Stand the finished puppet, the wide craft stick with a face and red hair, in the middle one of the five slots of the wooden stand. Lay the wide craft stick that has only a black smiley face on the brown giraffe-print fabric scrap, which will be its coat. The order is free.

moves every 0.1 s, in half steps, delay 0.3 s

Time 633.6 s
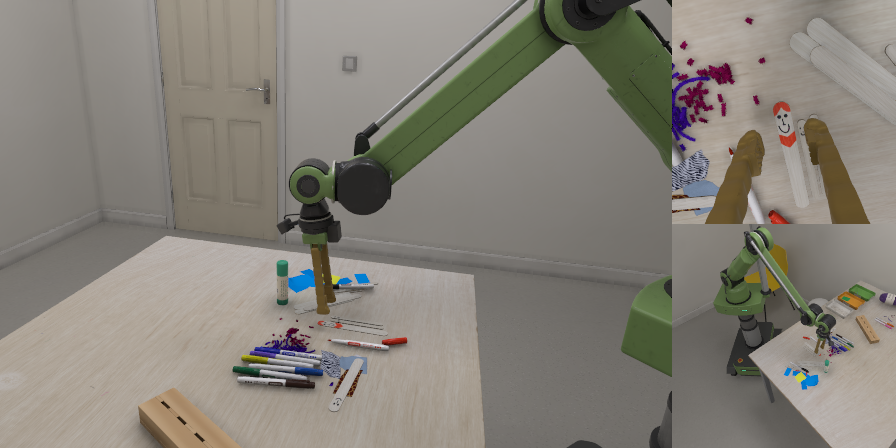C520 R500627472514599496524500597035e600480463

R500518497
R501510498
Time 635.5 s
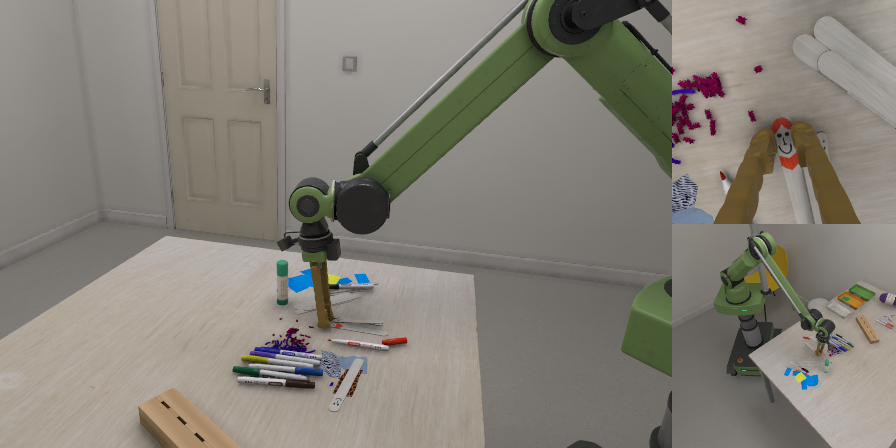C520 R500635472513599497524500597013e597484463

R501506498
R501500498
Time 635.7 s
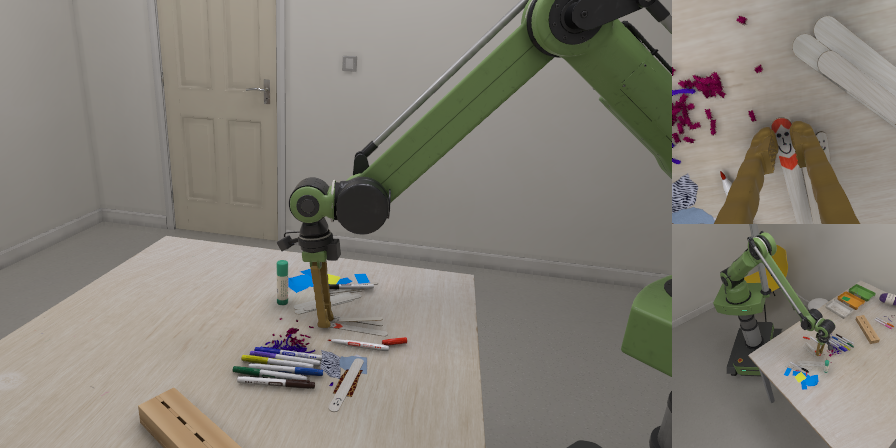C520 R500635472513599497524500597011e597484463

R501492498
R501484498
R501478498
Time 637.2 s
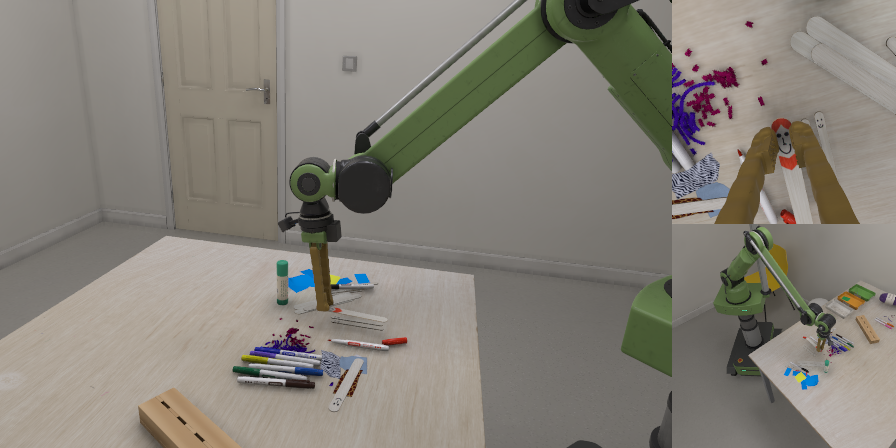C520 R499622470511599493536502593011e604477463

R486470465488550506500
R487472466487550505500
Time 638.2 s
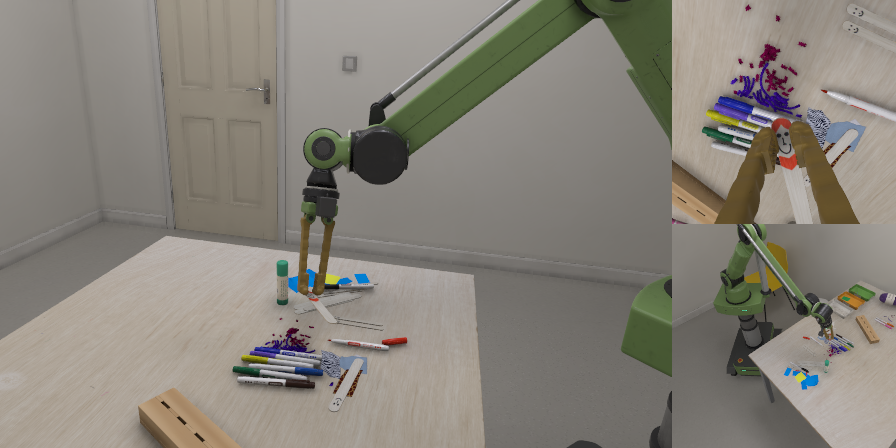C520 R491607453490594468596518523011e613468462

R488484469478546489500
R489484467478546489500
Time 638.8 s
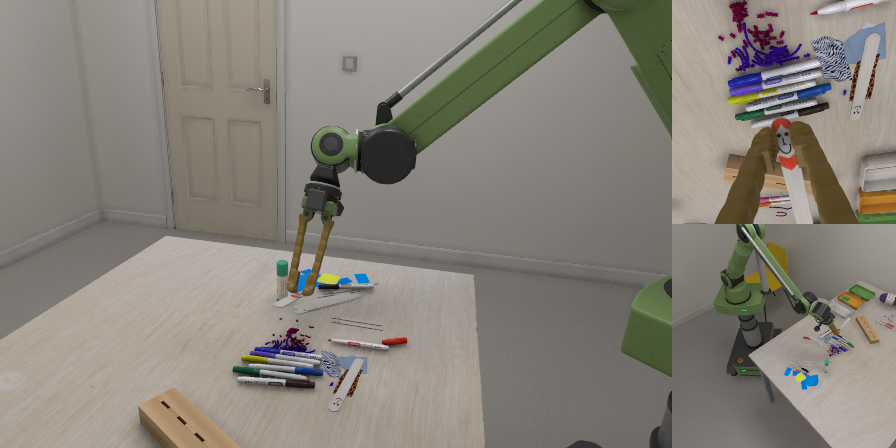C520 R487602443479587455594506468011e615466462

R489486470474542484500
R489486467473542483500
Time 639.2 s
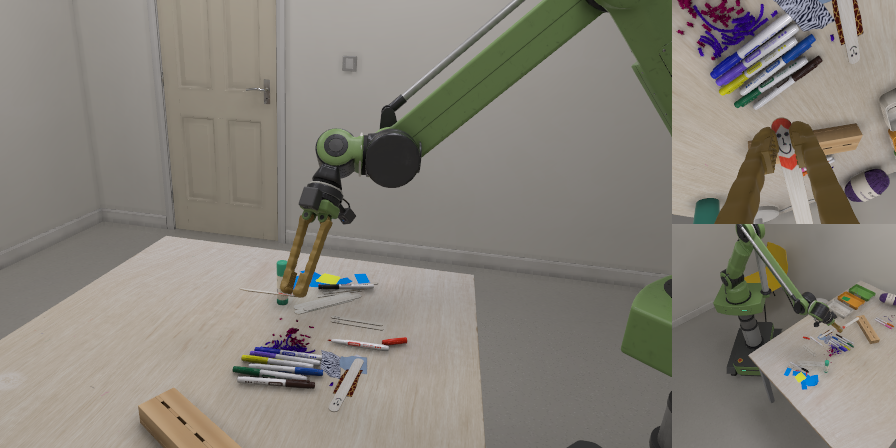C520 R485599437472580447579487439011e615466461

R489488470472538480500
R490488469471538479500
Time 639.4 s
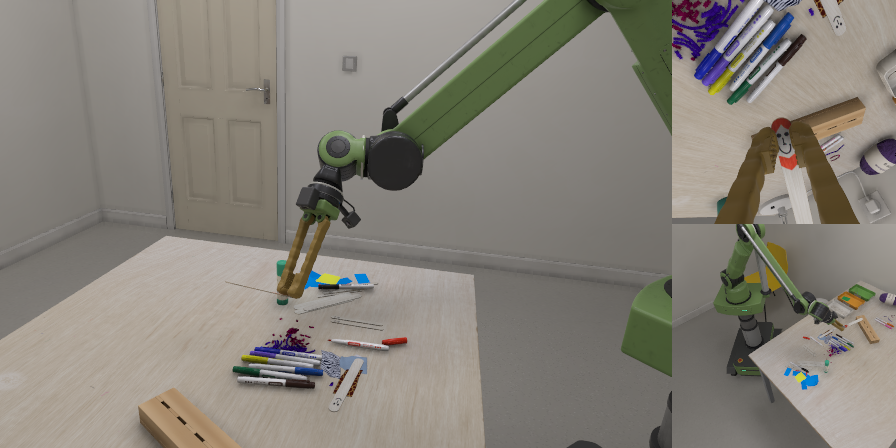C520 R483598433469576443567475430011e615466461

R489488470468536480500
R488486472468536480500
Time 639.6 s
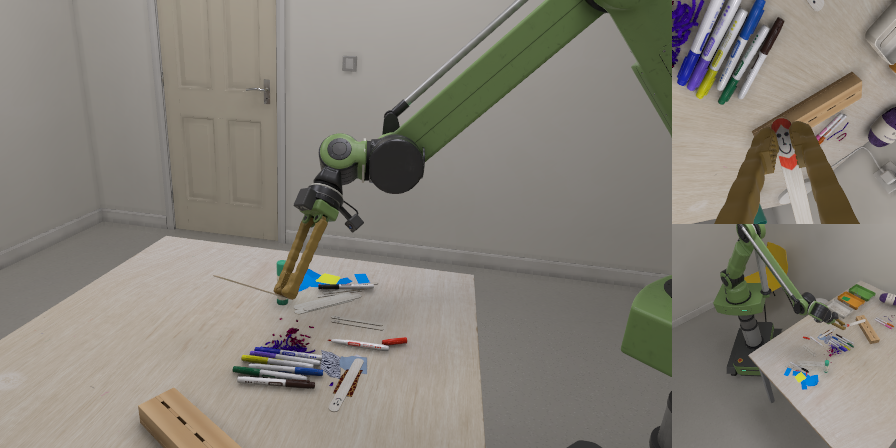C520 R482597430466573440554463424011e614467461

R488488472469536478500
R489488470470534476500
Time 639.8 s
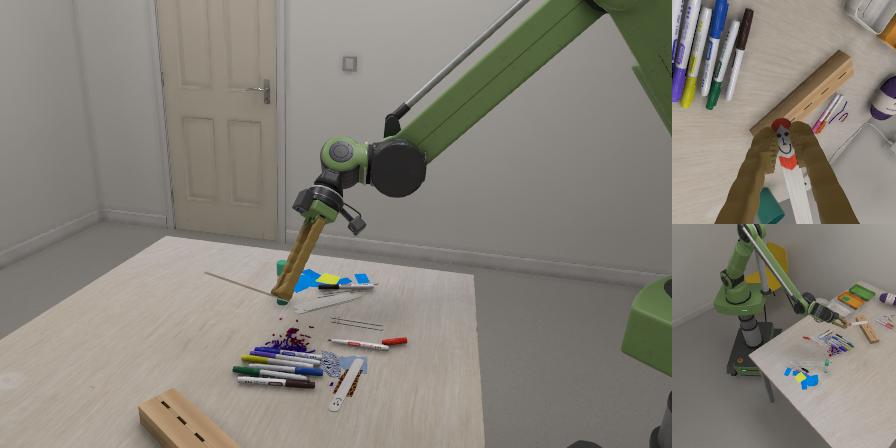C520 R481596427463568437540450423011e614467460

R489488470469532475500
R489488470466532476500
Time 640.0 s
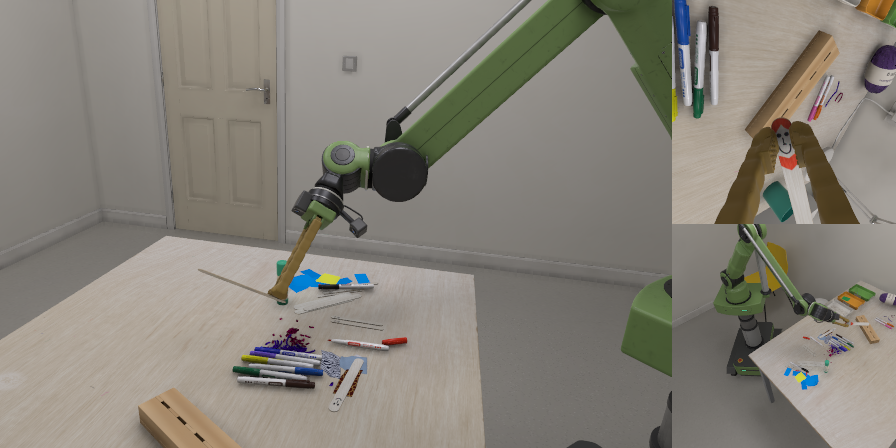C520 R479594424460564434524438425011e613467460

R489490470466532476500
R489490470467530474500
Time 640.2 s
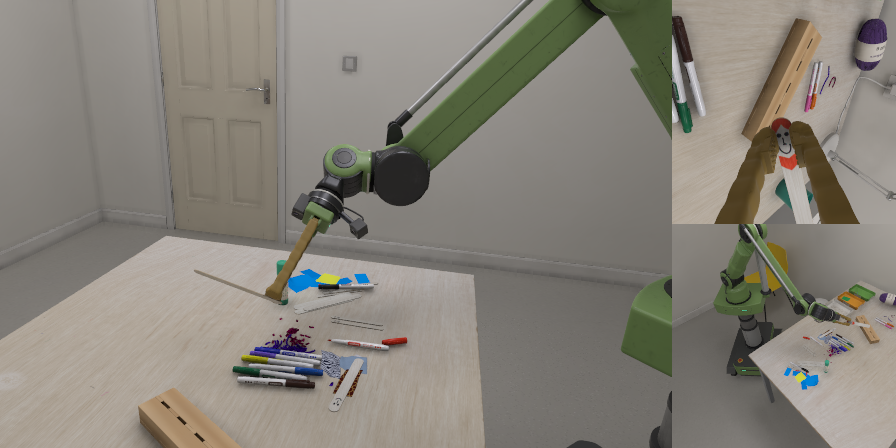C520 R478593421458560432509428431011e613468459

R489488470467528474500
R488488472465528473500
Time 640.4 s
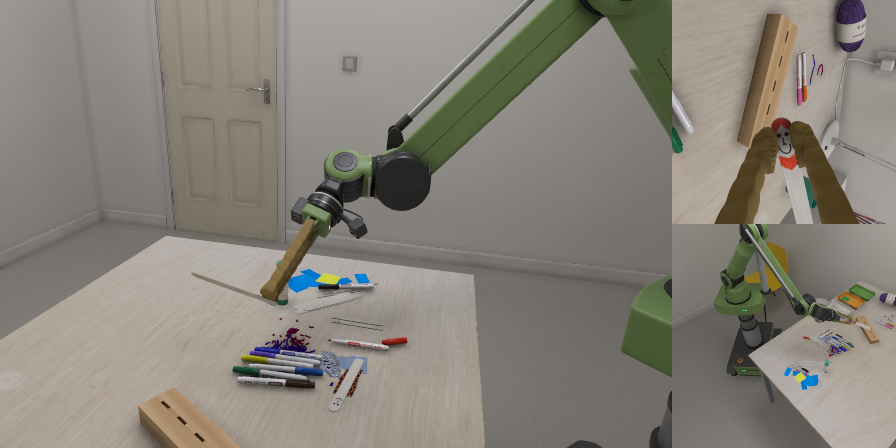C520 R477592418455555430494420441011e612469459

R488488472464528472500
R487490471465526473500
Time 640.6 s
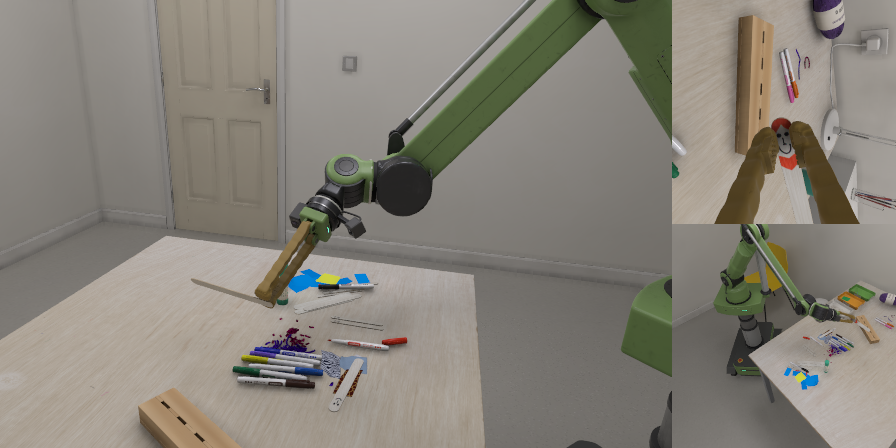C520 R476591415453551428479415452011e611469458

R488490469465526473500
R488490469464526472500
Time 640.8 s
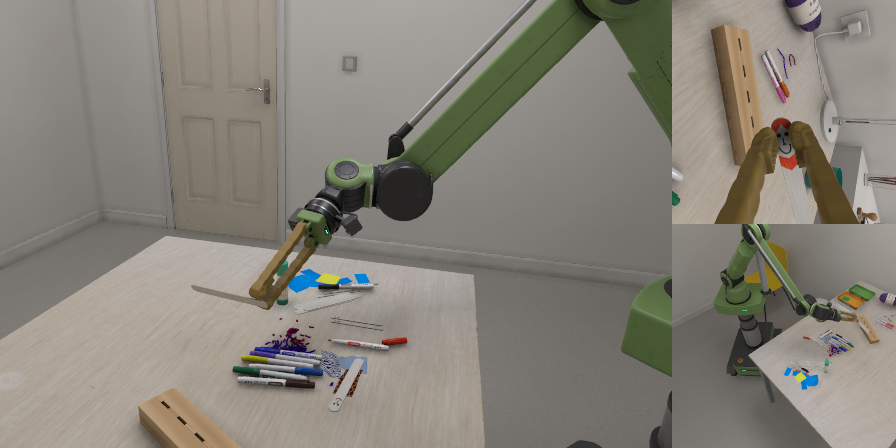C520 R474590412450547427465412467011e610470457

R489490470463524473500
R488492472463522473500
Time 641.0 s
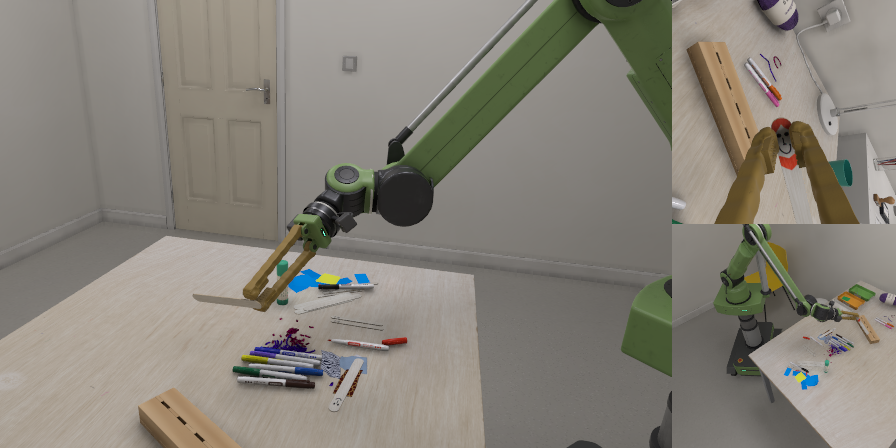C520 R473589409448543426453413482011e609471456

R488492469462522470500
R486492468462520470500
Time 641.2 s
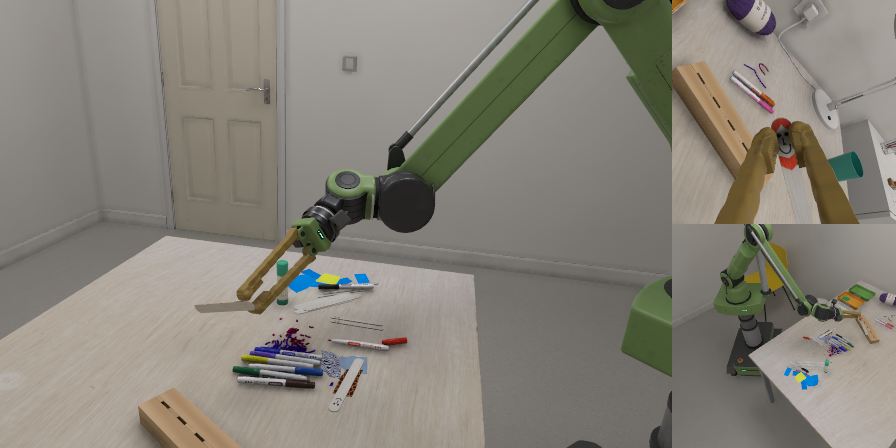C520 R471588406445538425444417499011e608472455

R486492468462520470500
R487492471462520470500
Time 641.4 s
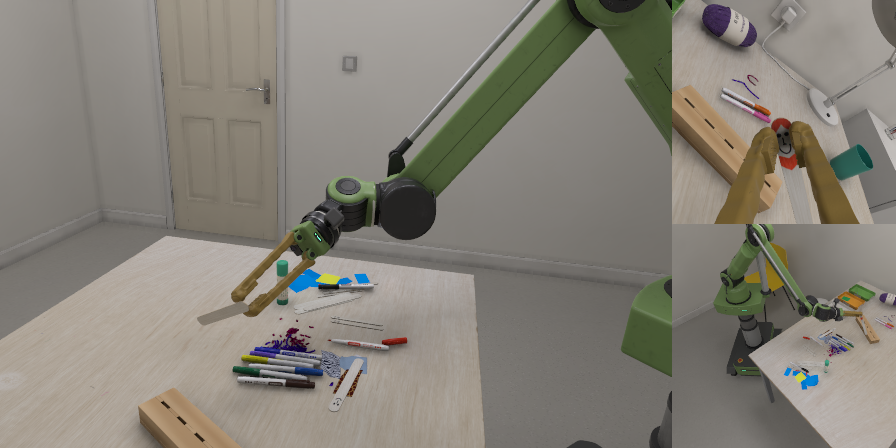C520 R470587403443534425435425516011e607473453

R486492468462518470500
R484496467462518470500
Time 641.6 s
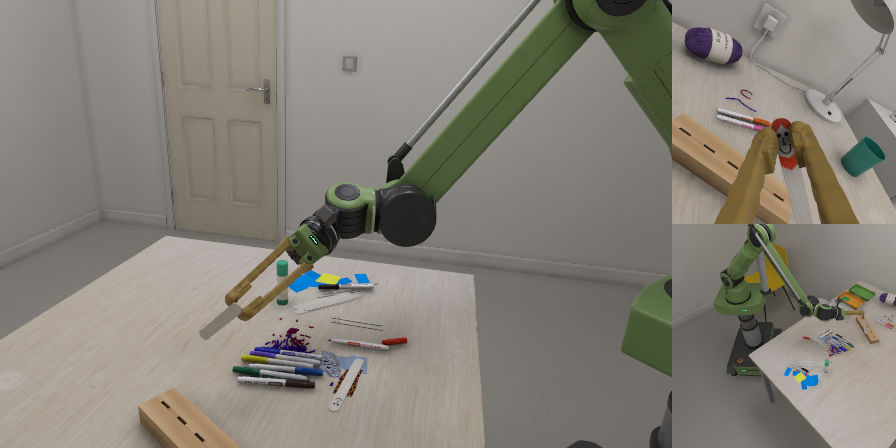C520 R468587399441530425429437531011e605475452

R484498467462518470500
R483498466461516472500
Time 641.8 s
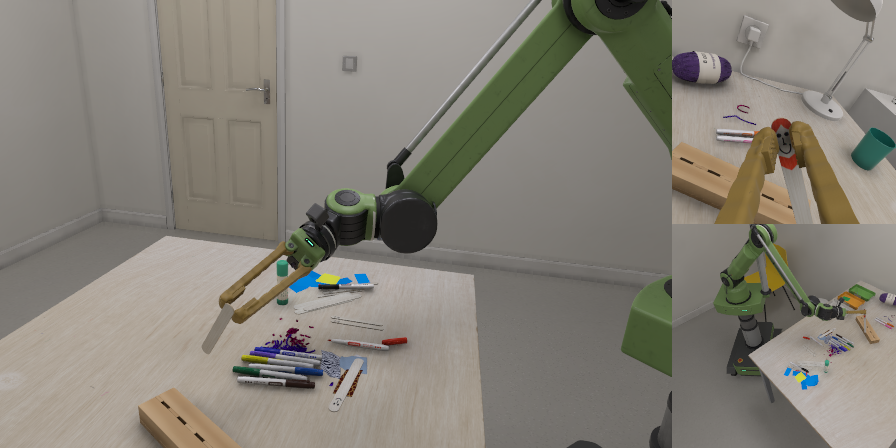C520 R467586396439526425425451544011e604476450

R481500464463514473500
R480504466469512475500
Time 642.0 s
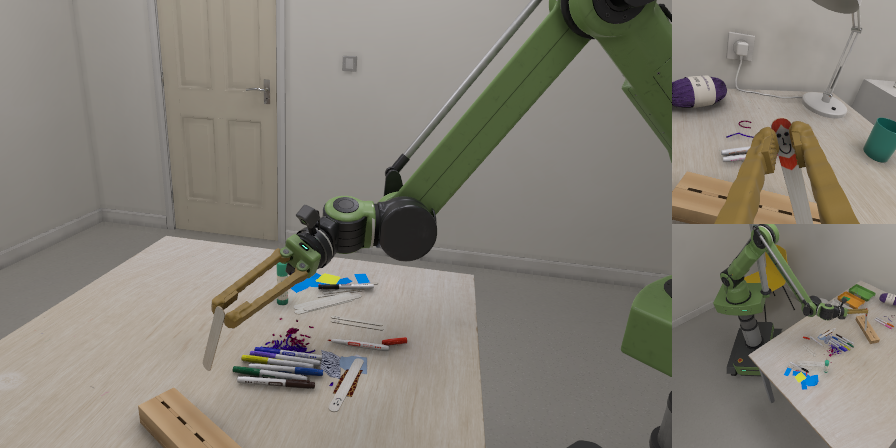C520 R465586393437522426424466555011e603478448

R480508469477508481500
R481512472484506488500
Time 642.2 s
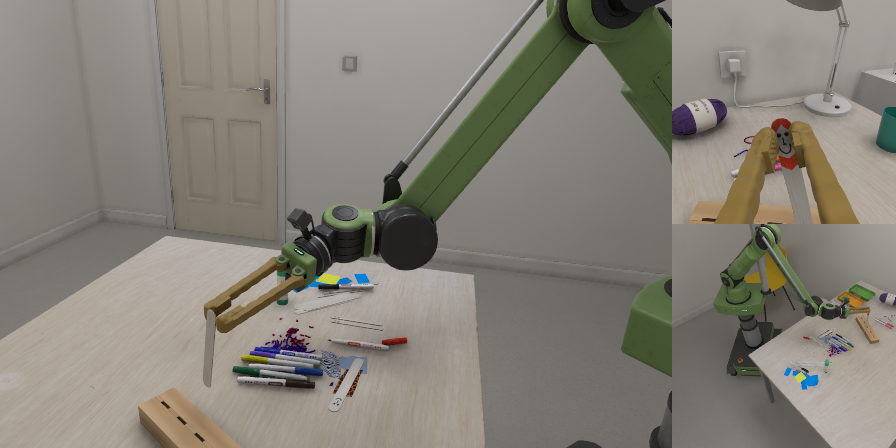C520 R462586389435518426424483563011e601480446

R488508482492504494500
hold
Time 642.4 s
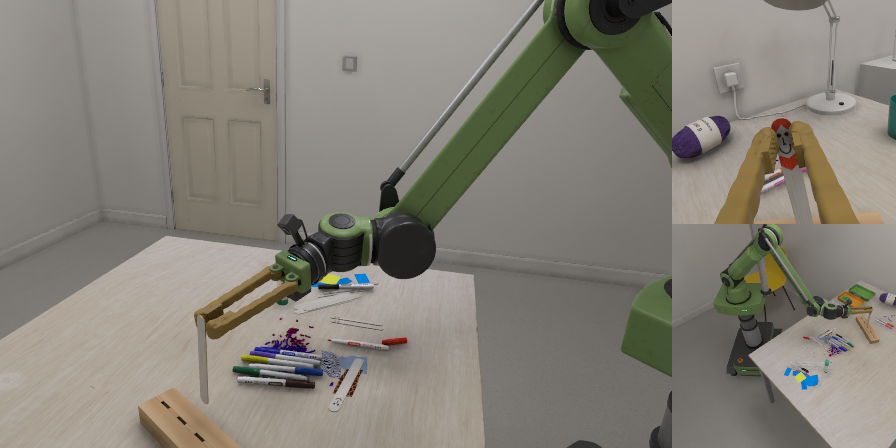C520 R460587386434516427425495566011e599482444

R501498498500500500500
hold
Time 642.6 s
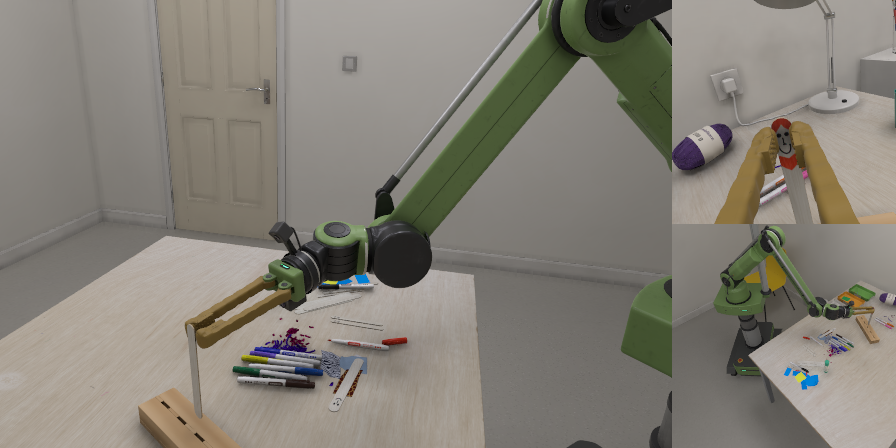C520 R459588384433515427426500568011e598484443

R501500498
R503508500
R503518500
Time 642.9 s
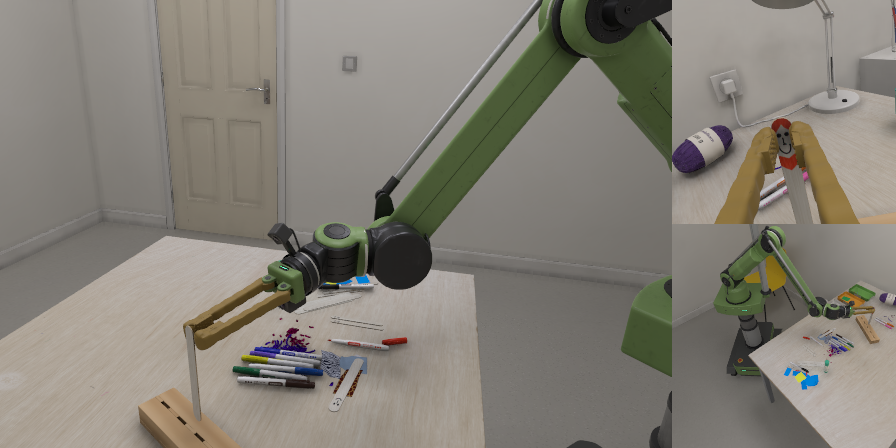C520 R459588383433515427426500568011e598484443

R503522500
R504520498
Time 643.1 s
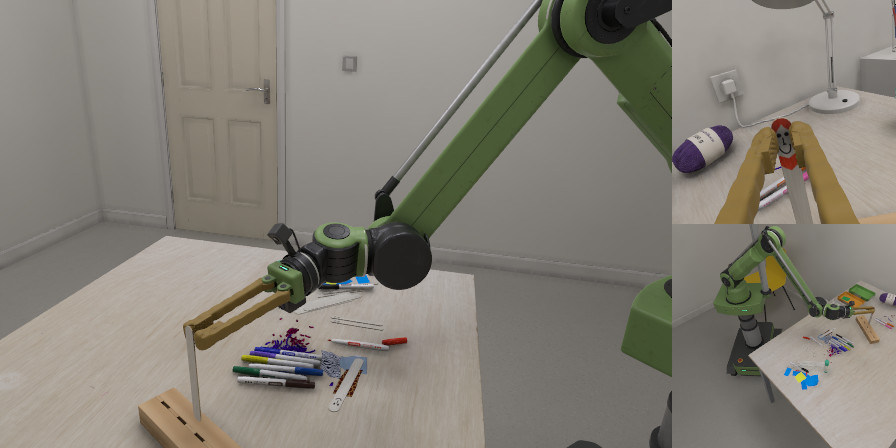C520 R459588384433515427426500568011e597484443

R504514498
R501510498
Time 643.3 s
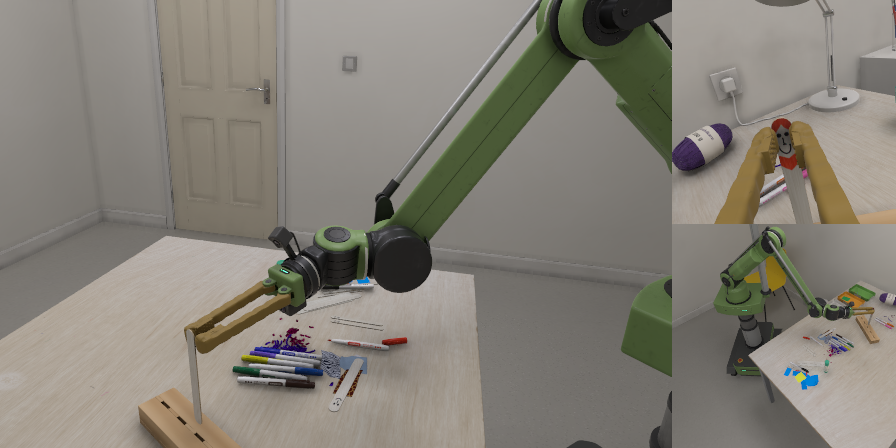C520 R459591384433515427426500568011e596486442

hold
R501502498
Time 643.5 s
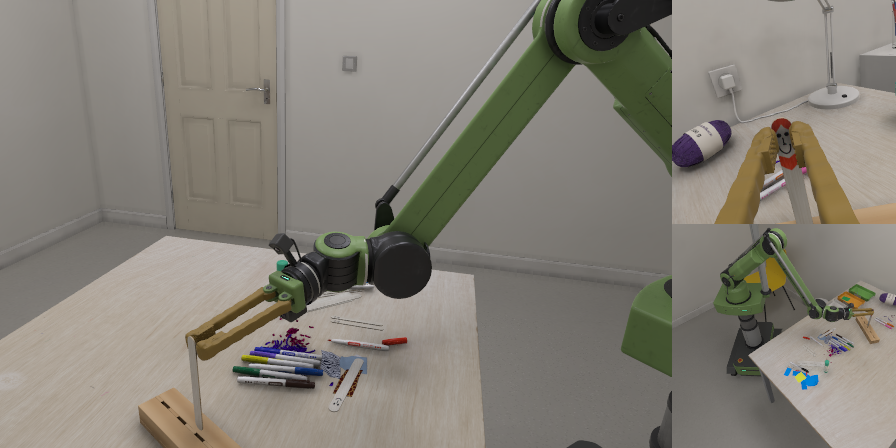C520 R459593384433515427426500568011e595487442

hold
hold
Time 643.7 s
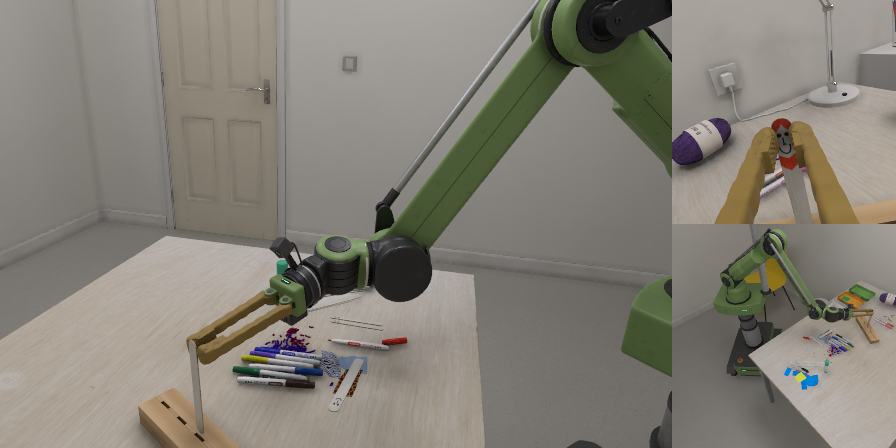C520 R459594384433515427426500568011e595488442

R500500497
R499504494
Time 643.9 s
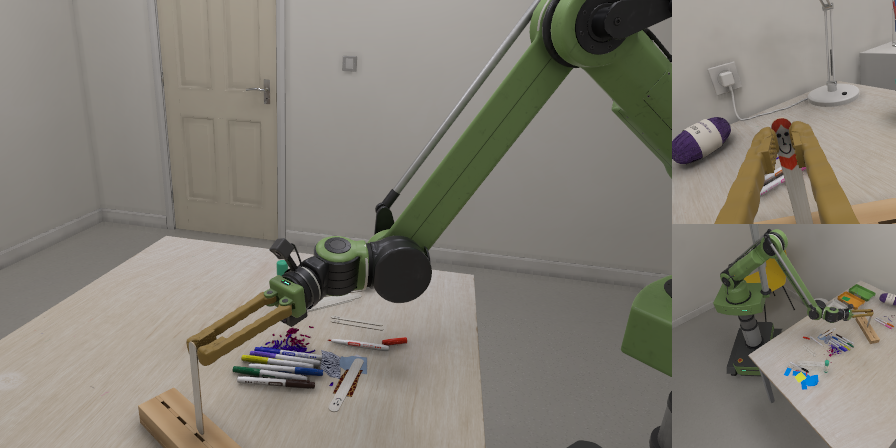C520 R459594384433515427426500568011e595488442

R499506494
R498506496
R500508497
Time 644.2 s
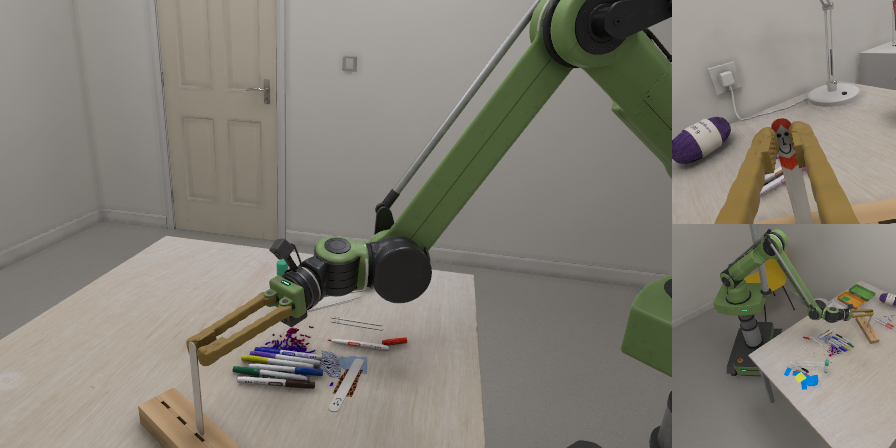C520 R459594384433515427426500568011e595488442

R501508498
hold
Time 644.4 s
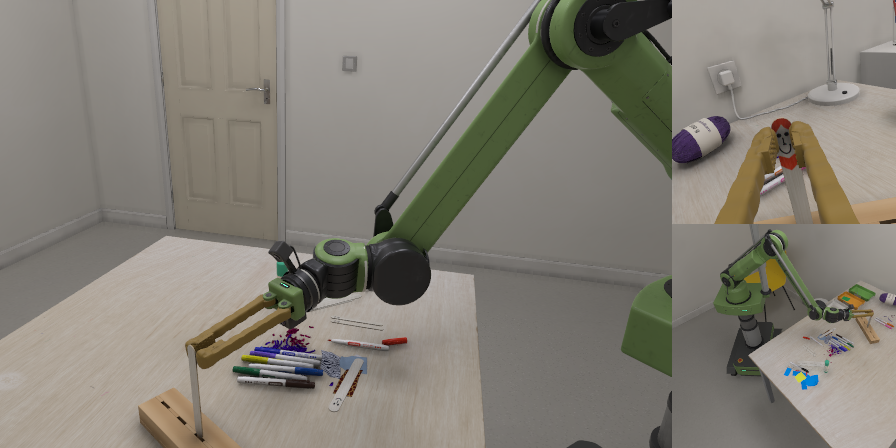C520 R459595383433515427426500568011e594489442

R501500498
hold
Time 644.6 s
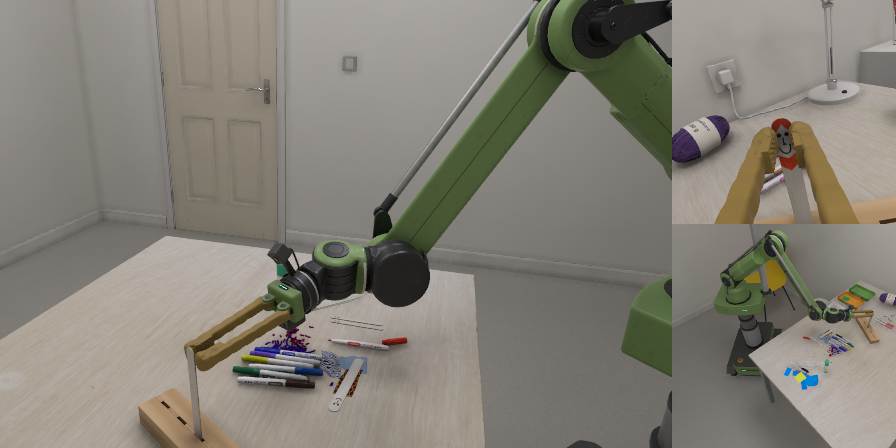C520 R459596383433515427426500568011e594490442

hold
R501508498
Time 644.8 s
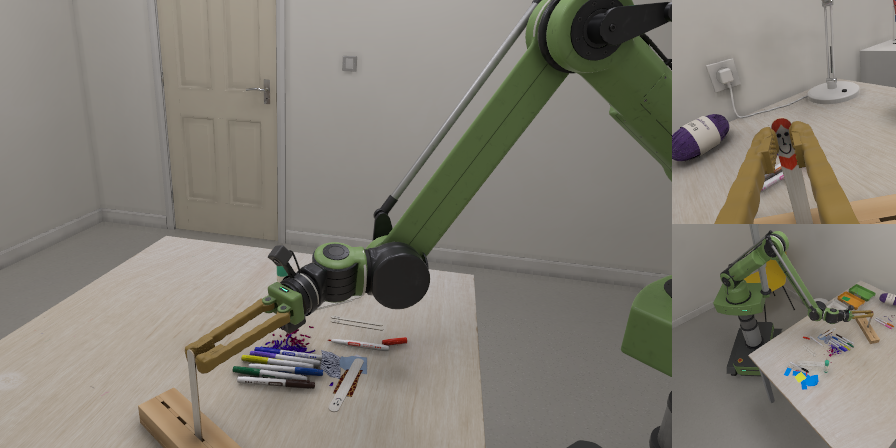C520 R459597383433515427426500568011e594490442

R501518498
R501518498
R501514498
